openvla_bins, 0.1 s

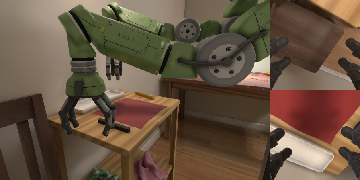R -91 -69 727, 1 96 27, -2 27 -96, 86, tips 18 -54 147, 18 48 147, -18 48 147, -18 -48 147. L -122 99 431, 1 96 27, 100 2 -10, 87, tips 18 54 147, 18 -48 147, -18 -48 147, -18 48 147. Base. Camera 298, -1 -96 -27

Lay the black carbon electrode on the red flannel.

138 136 125 128 112 124 141 128 130 128 128 128 128 128 128 128 128 128 128 130 127 138 128 160 137 140 128 126 128 128 131 128 128 131 128 128 125 128 128 128 128
